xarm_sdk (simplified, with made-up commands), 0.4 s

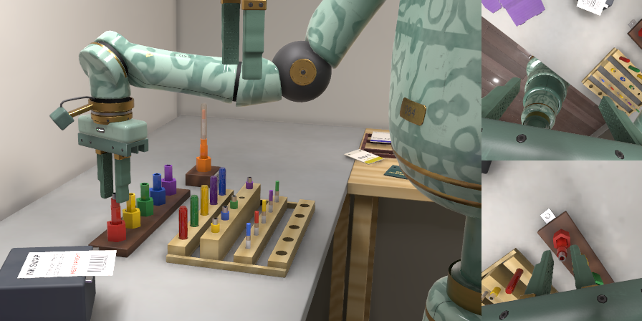R 492 -310 896, 0 0 -100, 66 -75 0, 25. L 346 -42 1139, 0 0 -100, 0 -100 0, 110. Base. Camera 506 709 1238, -20 -94 -28, -98 21 2
right.set_servo_cartesian([491.5, -310.0, 895.7, -180.0, 0.0, 41.4])
right.set_gripper_position(194)
left.set_servo_cartesian([346.1, -42.2, 1138.8, -180.0, 0.1, 0.0])
left.set_gripper_position(850)
base.move(0.0, 0.0, 0.0)

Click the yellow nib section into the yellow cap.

right.set_servo_cartesian([466.4, -298.5, 922.9, -179.9, 0.0, 41.3])
left.set_servo_cartesian([345.9, -42.2, 1138.9, -180.0, 0.0, 0.0])
base.move(-0.1, 0.0, 0.0)
